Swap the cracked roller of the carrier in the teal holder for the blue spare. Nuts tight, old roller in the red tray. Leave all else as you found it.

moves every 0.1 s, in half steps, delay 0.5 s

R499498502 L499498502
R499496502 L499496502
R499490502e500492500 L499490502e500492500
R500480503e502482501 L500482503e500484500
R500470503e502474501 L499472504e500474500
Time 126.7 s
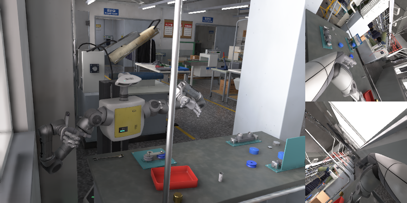C515 R422626531597512477479484403103t509490633i525612635m507613635r489613631e352701598 L566610625484515402406469510104t509510633i525388635m507387635r489387631e597626739

R500464503e502466501 L499464504e500466500
R499456502e500458500 L499456502e501458498
R498448503e498450496 L499448502e500452497
R498444503e496448492 L499444502e501452496
R499446502e499450492 L500446503e501454496
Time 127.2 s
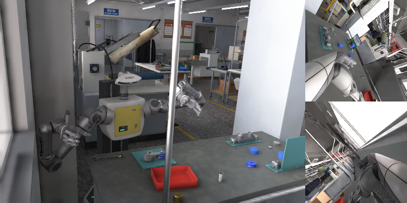C515 R422622531597512477479484403103t509490633i525612635m507613635r489613631e352697597 L566607625484515402406469510104t509510633i525388635m507387635r489387631e597623739

R499452502e501454496 L500452503e501458498
R500456503e500458500 L499456502e500460500
R500460503e502460501 L499460502e500460500
R499456502e502458501 L499458502e500460500
R499454502e503456500 L500456503e500458500
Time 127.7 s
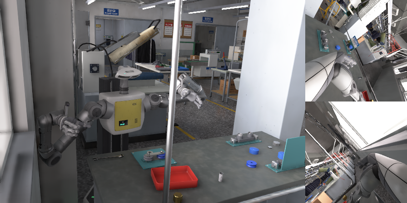C515 R422609531597513477479484403103t509490633i525612635m507613635r489613631e351685596 L566594625484515402406469510104t509510633i525388635m507387635r489387631e597610738

R499452502e501454498 L500452503e501456498
R500456503e502458501 L500456503e500458500
R500454503e500456500 L498454503e501456498
R499454502e500456497 L498454503e501456498
R499454502e500456497 L499454502e501458498
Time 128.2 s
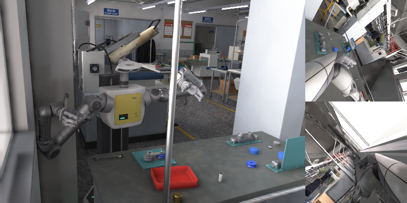C515 R422598531597513477479484403103t509490633i525612635m507613635r489613631e351674596 L566582625484515402406469510104t509510633i525388635m507387635r489387631e597599738

R498458503e502460501 L500458503e501462498
R499456504e502458501 L500456503e501460498
R500454503e500456500 L500456503e500458500
R499454502e501456498 L499454502e500456500
R499456502e501458498 L498456503e501458498
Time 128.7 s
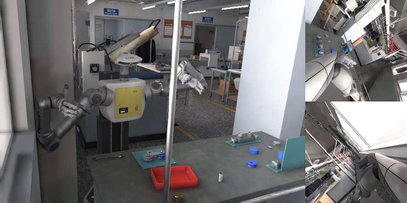C515 R422586531597513477479484403103t509490633i525612635m507613635r489613631e351662596 L566571625484515402406469510104t509510633i525388635m507387635r489387631e597587738

R499456502e501458498 L498456503e501460498
R500458503e502460501 L500458503e500460500
R499456504e500458500 L500456503e500458500
R498456503e500458500 L500458503e501460498
R499454502e501456498 L498456503e501458498
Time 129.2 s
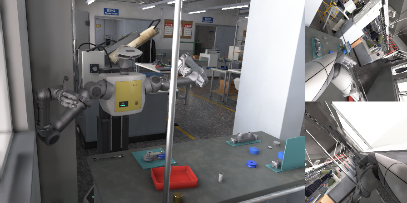C515 R422576531597513477479484403103t509490633i525612635m507613635r489613631e351653596 L566560625484515402406469510104t509510633i525388635m507387635r489387631e597578738

R499456502e503456500 L498456503e501458498
R500460503e503460502 L499460502e500460500
R499466504e504466508 L500466503e500464503
R499476502e505476506 L500476503e500474503
R499486502e503486502 L498486503e500486500
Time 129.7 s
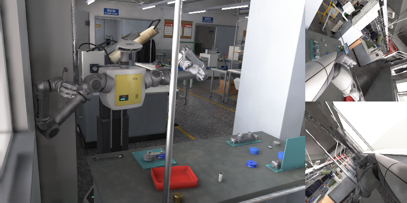C515 R422564531597513477479484403103t509490633i525612635m507613635r489613631e351639596 L566548625484515402406469510104t509510633i525388635m507387635r489387631e597565738

hold
L499496502
hold
hold
R499496504
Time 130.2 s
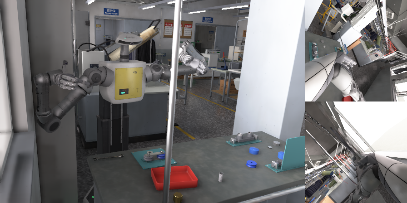C515 R422557531597513477479484403103t509490633i525612635m507613635r489613631e352632598 L566541625484515402406469510104t509510633i525388635m507387635r489387631e597557739

Ri499500500m500496500
Ri497500500m499475496r499483501
Ri494500500m499446477r499454491
Ri493500499m500444458r500435460
Rm501467455r501453443
Rm501488473r502481454
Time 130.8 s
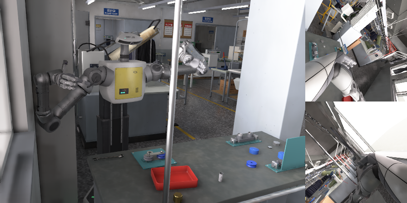C515 R422557531597513477479484403103t509490633i525612635m507613635r489613631e352632598 L566541625484515402406469510104t509510633i525388635m507387635r489387631e597557739

hold
Rm500499494r500500494
Rr500500498
hold
hold
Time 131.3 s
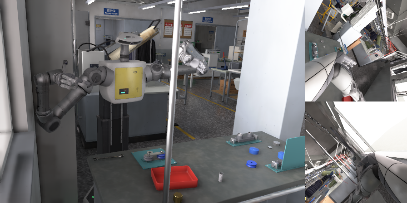C515 R422557531597513477479484403074t509490633i517612634m506550594r488545593e352632598 L566541625484515402406469510104t509510633i525388635m507387635r489387631e597557739

hold
hold
hold
hold
hold
R502496504500498497500
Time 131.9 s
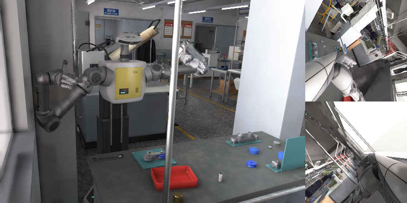C515 R422557531597513477479484403073t509490633i517612634m506547580r489544571e352632598 L566541625484515402406469510104t509510633i525388635m507387635r489387631e597557739

R511494508504494491500e505502496
R525490514509488482500e508504496
R537482521513480470500e514508495
R547476528520474457500e519512495
R555470537530466447500e526516492
R557464544537458438500e532518491
R554458544547450432500e537520491
R550454540558442424500e543522490
R543454536569434419500e547524491
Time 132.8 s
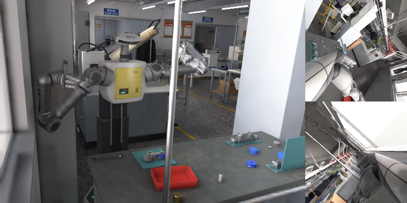C515 R428553534599497488488494401073t509490633i517612634m506547580r489544571e355633597 L566541625484515402406469510104t509510633i525388635m507387635r489387631e597557739

R536460525581428416500e552526492
R533466510593420415500e557526491
R533478493604412416500e563526490
R539494475613406418500e567524491
R556514460622400419500e570522491
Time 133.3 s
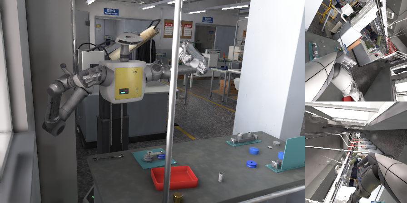C515 R442541546578439514538528412073t509490633i517612634m506547580r489544571e364638594 L566541625484515402406469510104t509510633i525388635m507387635r489387631e597557739

R580538448631394421500e572518487
R613564440640392425500e575512481
R648590444646400437500
R675614462644414456500
R685636488638430477500
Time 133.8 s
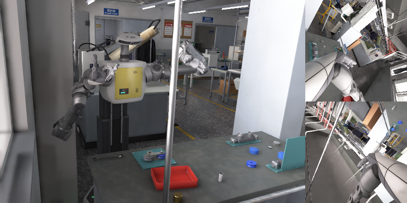C515 R448533544519404478597522488073t509490633i517612634m506547580r489544571e376643592 L566541625484515402406469510104t509510633i525388635m507387635r489387631e597556739

R684654519631444499500e549468449
R669668548618456520500e540460445
R640678574606466536500e536458447
R607678591593474546500e533458450
R569670601580482553500e530458455
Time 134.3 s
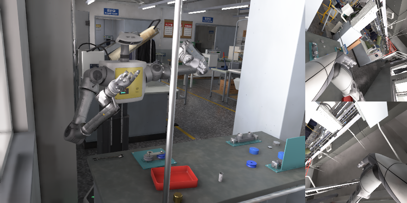C515 R487559526539487409558426535073t509490633i517612634m506547580r489544571e399645585 L567541625485515402406469510104t509510633i525388635m507387635r489387631e597556739

R536658601568488557500e529458459
R508638592555492557500e527462465
R488616579543496556500e526466469
R476594567532498550500e522470474
R473570552524500541500e517476481
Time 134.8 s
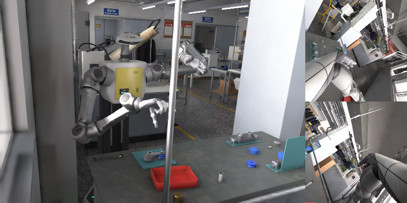C515 R526608544553572455572434479073t509490633i517612634m506547580r489544571e409636574 L567541625484515402406469510104t509510633i525388635m507387635r489387631e597556739

R475548536517500531500e514482485
R480530523510500520500e510488490
R489512512e505494494
hold
R497498500
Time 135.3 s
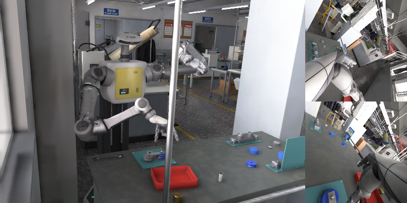C515 R526640566516598492592482465073t509490633i517612634m506547580r489544571e414630568 L567541625484515402406469510104t509510633i525388635m507387635r489387631e597556739

hold
hold
hold
hold
R494496501
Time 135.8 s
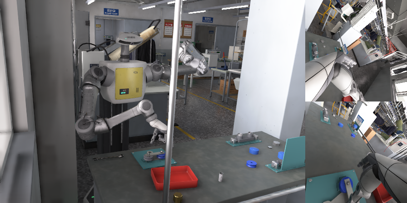C515 R521647572500600500593500464073t509490633i517612634m506547580r489544571e415628566 L567541625484515402406469510104t509510633i525388635m507387635r489387631e597557739

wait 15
R497502500502504501500t501504501i500493502
R497504500500508500500t501507501i499489502
R496506502500510500500t502509500i500487501
R498506503500512500500t502510500i500489500
R499508502500514500500t502510500i500490496
R499508502500514500500t502510497i500490493
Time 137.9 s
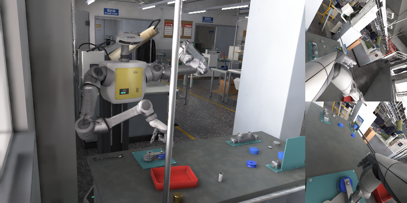C515 R521647572500600500593500464073t509490633i517612634m506547580r489544571e415628566 L567541625484515402406469510104t509510633i525388635m507387635r489387631e597557739

R497508500500514500500t502510493i500490490
R496508502498514499500t502510490i500491491
R497508500498514499500t502510491i500491495
R499508502500514500500t502510495i501491499
R499508502500514500500t501508498i501490500
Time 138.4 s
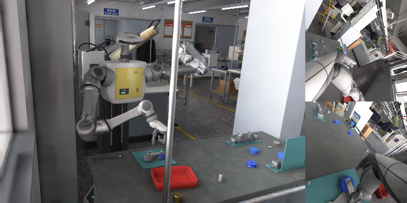C515 R521649572500600500589500454048t511505634i516592633m506547580r489544571e417631569 L567541625484515402406469510104t509510633i525388635m507387635r489387631e597557739

R496508502500514500500t501506499i501489500
R496508502500512500500t501504500i501495500
R497508500499510502500t501504500i501495500
R499508502499508502500t501506500
R499508502500508500500t501504500i500497500
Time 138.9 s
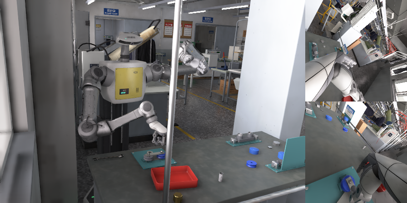C515 R521652572500600500583500444025t515521623i517577624m506547580r489544571e418633571 L567541625484515402406469510104t509510633i525388635m507387635r489387631e597557739

R497510500500506500500t501504500
R497508500498504499500t501504500
R497508500498504499500t500500501
R497508500t500503499i501495498m500500499r500500499
R497508500t500501500i500499500m501500500r500499500
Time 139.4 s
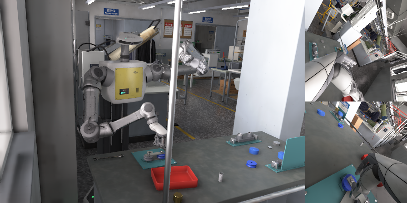C515 R521654572500600500576500435011t516530622i519567624m507547580r489544571e420636575 L567541625484515402406469510104t509510633i525388635m507387635r489387631e597557739

R497508500t500503499i500498499m501500500r500499500
R497508500t500501501i499502501m500500501r500500501
R497508500r500501500
R497506500
R497504500
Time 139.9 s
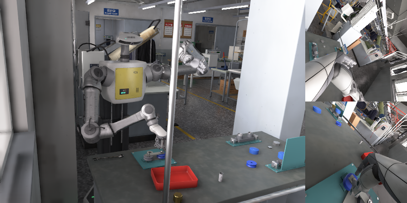C515 R521657572500600500574500432007t517533622i519565624m507547580r489544571e420637576 L567541625484515402406469510104t509510633i525388635m507387635r489387631e597557739

hold
hold
hold
Rt501504500i501496500
R496498499500498500500t501506500i501495500
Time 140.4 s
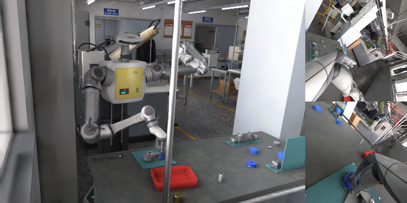C515 R521659572500600500574500432005t517535623i518566624m507547580r489544571e419638577 L567541625484515402406469510104t509510633i525388635m507387635r489387631e597557739

Rt501506500i501494500
R497498500500496500500t501503499i500499499
R497500500t500504498i500496497m500500499
R497500500501496498500t501505498i501494497m500500497r500500497
R497500500501486498500m500500496
R497500500500472500500t500506498r500500497
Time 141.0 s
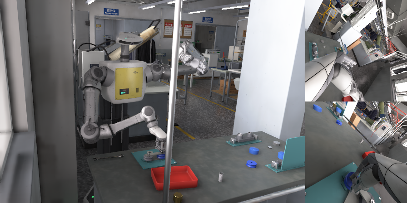C515 R521659572500600500574500433000t518539623i519563625m507547580r489544571e419638577 L567541625484515402406469510104t509510633i525388635m507387635r489387631e597557739

R497500500500452500500t501507498i501493497m500500497r500500497
R496500499500432500500t501507497m500500497r500500497
R496500499502414501500t501508497i501492496m500500497r500500497
R496500499503402500500t501509497i502491496m500500497r500501497
R497498498503398500500t501510496m500500497r500501497
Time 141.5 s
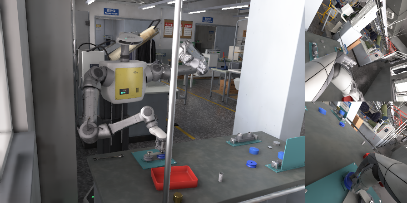C515 R521659572500600500580500439000t518539623i519562624m507547577r489544569e418637575 L567541625484515402406469510104t509510633i525388635m507387635r489387631e597557739

R497498498501396498500t501510496i502490495m500500497
R497500498501398498500t501510496i501490495m500500497r500501498
R497500500503398500500
R497500500503396500500t501510496m500501498r500501498
R498500499502396501500
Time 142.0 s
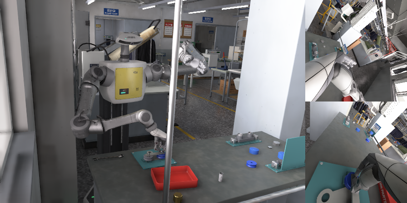C515 R521659572499600500600501506000t518540622i520562624m507547572r489544564e410624563 L567541625484515402406469510104t509510633i525388635m507387635r489387631e597557739

R498500499502396501500
R498500499502398501500
R499500502502408501500
R499500502500422500500
R497500500499442502500
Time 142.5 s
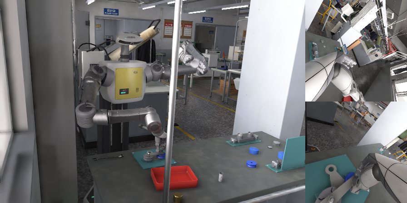C515 R521659572500600499556500583000t518540622i520562624m507548568r489546561e420604552 L567541625484515402406469510104t509510633i525388635m507387635r489387631e597557739

R497500500499460502500
R497500500499478502500
R497500500500490500500
hold
hold
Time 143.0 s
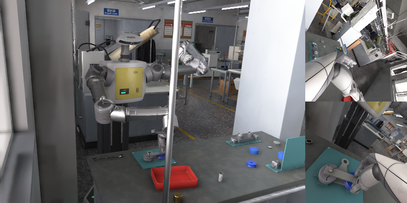C515 R521659572501600500479500598000t518539622i520562624m507548568r489546560e443598556 L567541625484515402406469510104t509510633i525388635m507387635r489387631e597556739

hold
Rt500505498i500495498
R497500500500504500500t500499500i500499500
R497500500500516500500i500501500
R497500500500534500500t500499500
R497498500498558499500t500499500i500502500
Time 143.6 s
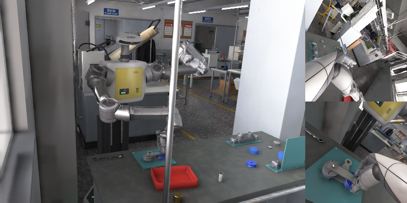C515 R521659571500600500466500594000t518539622i519562624m507548568r489546560e448597557 L567541625484515402406469510104t509510633i525388635m507387635r489387631e597556739

R496496502498582499500t500498500i500502500
R496494502500602500500t500498500i500503500e403516479
R495494504500616500500i500502500m500500502r500499502
R498496503500622497500t500499500m500499506r500499505
R498498503500624497500i499500500m500500506r500497507
R498498503500624497500m500500507r500498507e417560523
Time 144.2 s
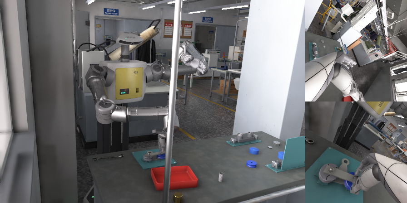C515 R521660571500600500489500599001t518538622i519563624m507548568r489546560e442599556 L567541625484515402406469510104t509510633i525388635m507387635r489387631e597556739

R499498504498624496500m500500506r500499505
R500498503498624496500m500500502r500500503
R500498503498624496500m500500502r500500502
R500498503497624498500m500500502
R499498504496624499500
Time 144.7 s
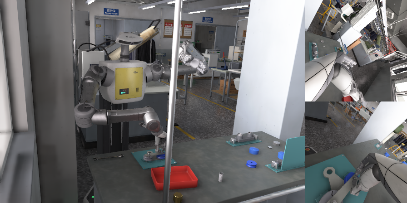C515 R521659572498600499579502562004t517536622i519566624m507547573r489544565e416604552 L566541625484515402406469510104t509510633i525388635m507387635r489387631e597556739

R500498503496612499500
R500502503496598499500
R499502502496572502500
R497502500498548503500
R497500500499526502500
